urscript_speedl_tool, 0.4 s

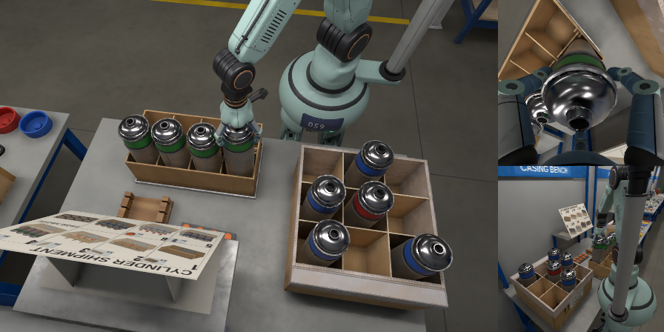R -32 753 510, 0 100 -1, 12 -1 -99, 90, tips 0 -56 147, 45 26 147, -45 25 147. Base. Camera 1083, 0 88 47, 100 0 0

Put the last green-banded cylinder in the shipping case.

speedl(in_tool([0.002, 0.000, 0.129, -0.01, -0.01, 0.00]), a=5)
rq_move(120)
set_thumb([0.000, 0.000, 0.000])
set_index([0.000, 0.000, 0.000])
set_middle([0.000, 0.000, 0.000])
set_base([0.000, 0.000, 0.000])
